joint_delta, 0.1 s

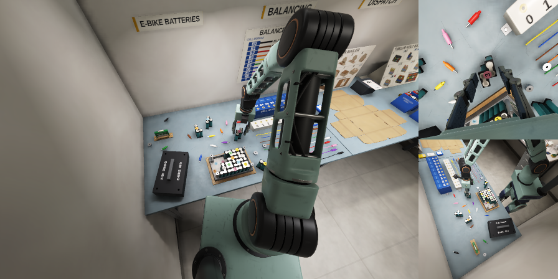R joints 4 45 8 103 -11 32 14, 524 15 74, 0 0 -100, -6 -100 0, 54. Torso joints 447. Base. Camera -9 143 751, 56 6 -83, 10 -99 0

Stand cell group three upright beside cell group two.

R500500500500500500500474 B500500500
